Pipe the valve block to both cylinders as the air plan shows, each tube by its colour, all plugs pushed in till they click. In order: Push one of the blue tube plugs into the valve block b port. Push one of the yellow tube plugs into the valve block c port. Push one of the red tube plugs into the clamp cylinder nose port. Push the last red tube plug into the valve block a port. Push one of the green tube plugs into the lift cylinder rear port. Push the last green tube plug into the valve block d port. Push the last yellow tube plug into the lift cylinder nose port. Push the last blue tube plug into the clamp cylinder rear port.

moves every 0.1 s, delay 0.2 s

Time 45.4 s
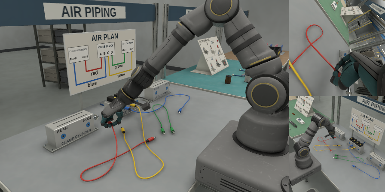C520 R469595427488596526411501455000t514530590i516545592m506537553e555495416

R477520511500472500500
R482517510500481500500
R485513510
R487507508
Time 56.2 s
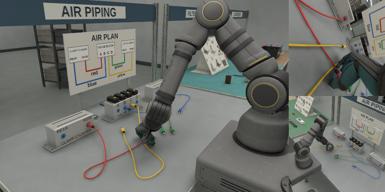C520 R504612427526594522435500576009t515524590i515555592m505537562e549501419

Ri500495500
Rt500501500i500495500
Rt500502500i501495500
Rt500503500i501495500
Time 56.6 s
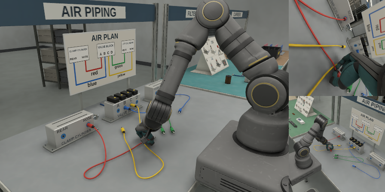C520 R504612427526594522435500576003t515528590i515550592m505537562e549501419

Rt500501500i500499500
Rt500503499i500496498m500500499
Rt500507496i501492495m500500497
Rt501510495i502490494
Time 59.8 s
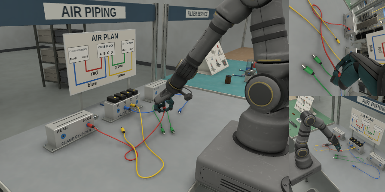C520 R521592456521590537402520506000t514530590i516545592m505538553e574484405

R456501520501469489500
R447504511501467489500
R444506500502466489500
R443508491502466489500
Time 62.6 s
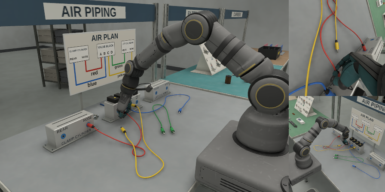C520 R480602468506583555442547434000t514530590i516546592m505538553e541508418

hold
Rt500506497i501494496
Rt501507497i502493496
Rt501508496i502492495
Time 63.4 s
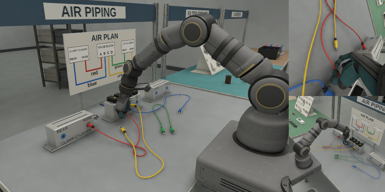C520 R479602469506583555442548434000t516530590i520545592m505538553e540509419

R493500506
R492500507
R492499508
R491499509
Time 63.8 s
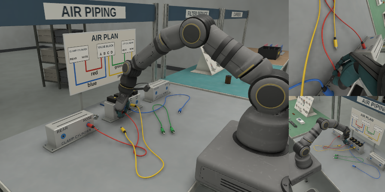C520 R478602470506584555442547434000t516530590i517545592m505538553e540510419

hold
R493499507
hold
hold
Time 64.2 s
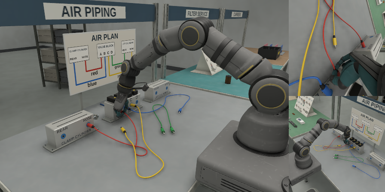C520 R477602471506584555442547433000t516530590i517545592m505538553e539512420

hold
R498499503
R501499501
R502499499
R503499499
R503499499
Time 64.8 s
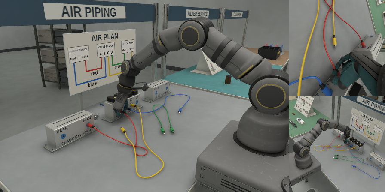C520 R477602471506583555442548433000t516530590i517545592m505538553e539512420

hold
Rt501509496i501492495
Rt501506498i500494497
Rt501507497i499493496
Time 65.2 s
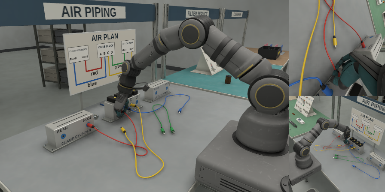C520 R477602470506583555442548434000t515530590i517545592m505538553e539511420

Rt500508497
Rt500505498i499495497
hold
Rt501504498i500496497m500500501
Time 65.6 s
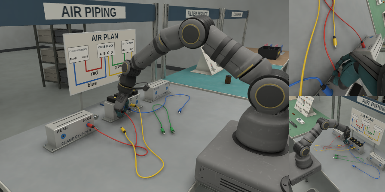C520 R478602470506583555442548434000t515530591i517545592m505538553e540511420

R500500501t501500499i500501498m500499504
R499499501t501495500i499507499m500500506
Rt500494501i499508500m500499508
R501494499t500494501i499507500
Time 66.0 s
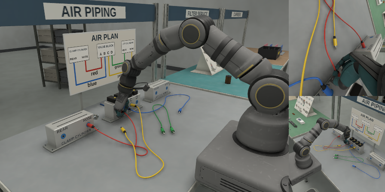C520 R478602470506583555442548434000t514530591i516546592m505537554e540511420

R505488497t500497500
R511482493499502499500t500499499
R516479490498504496500
R520481487496509492500
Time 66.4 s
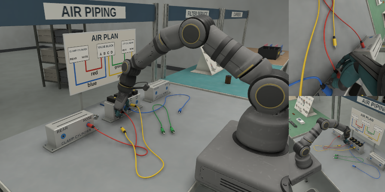C520 R478601470506583555442548434009t515524591i515555591m505536562e540510419

R523484486492515486500
R527488486487521483500
R531491486481526481500
R536494486476529484500
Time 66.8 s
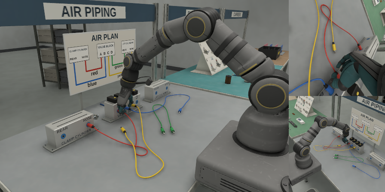C520 R483595467514585551441549436009t515524590i515555591m505536562e542505416

R540497486472531488500
R543500486470532495500
R546503486469532501500e521492519
R548507486471532509500e528486518
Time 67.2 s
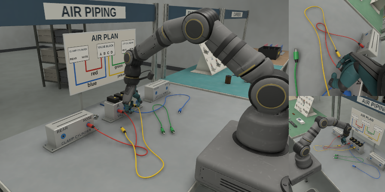C520 R494593461539588525432547443009t515524590i515555591m505536562e542507417

R549512486475532515500
R546517487481531520500
R539523489487528521500
R530524491492524519500
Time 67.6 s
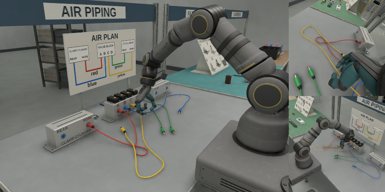C520 R507595455537592485414527457010t515524590i515555591m505536562e549503423

R522522493496519515500
R514516496499513510500
R508510497
hold
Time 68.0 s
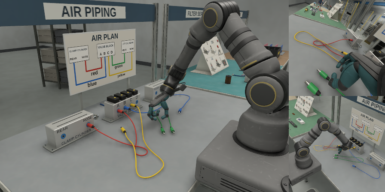C520 R517602452511594468402504480010t515524590i515555591m505536562e558500427

hold
hold
hold
R500507500
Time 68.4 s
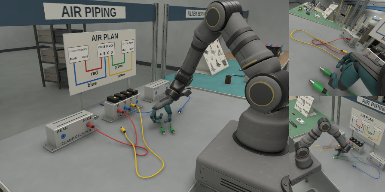C520 R519605451504594467401500487010t515524590i515555591m505536562e560500428

R500514500
R500519500
R500519501
R500516501
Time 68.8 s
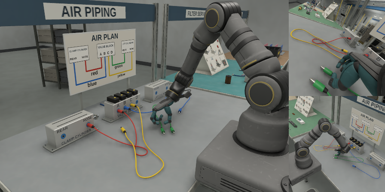C520 R519607451504594467401500487010t515524590i515555591m505536562e560501429

R500513501
hold
hold
hold
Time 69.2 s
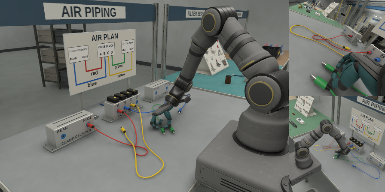C520 R518612451504594467401500487010t515524590i515555591m505536562e559504432

hold
Rt500502500i500498500
Rt500505500i500495500
hold
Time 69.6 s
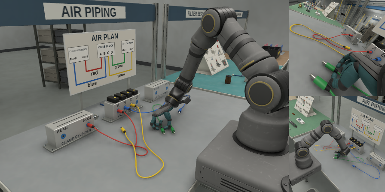C520 R519612451504594467401500487009t515524590i515555591m505536562e559504432

Ri500495500
Ri501495500
Ri501495500
Rt500501500i501495500
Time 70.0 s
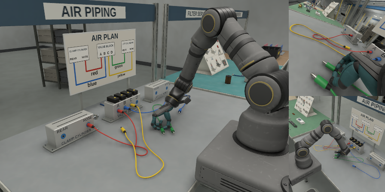C520 R519612451504594467401500487002t515528590i515550592m505536562e559504432

Rt500500499i500499499
Rt500503498i500497497m500500499
Rt501507496i501494495m500500497
Rt501505498i501496498
